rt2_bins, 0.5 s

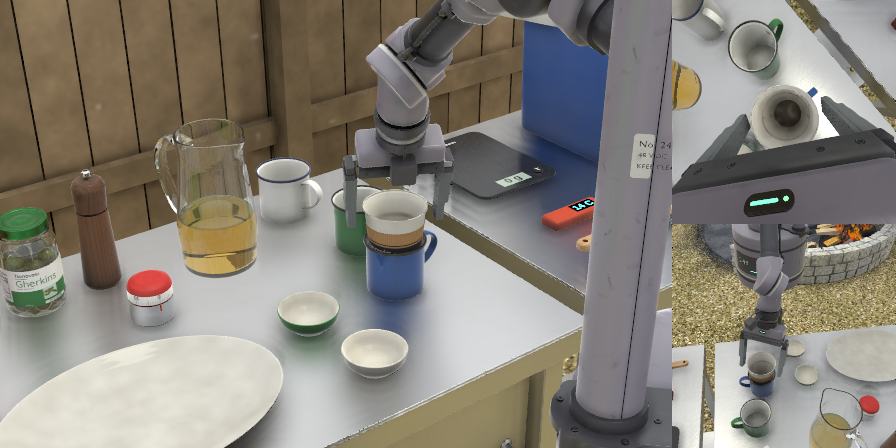R 566 395 1020, 33 10 -94, 30 -95 0, 110. Camera -698 208 1708, 86 18 -48, 19 -98 -3

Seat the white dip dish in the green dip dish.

0 108 127 160 128 130 126 0
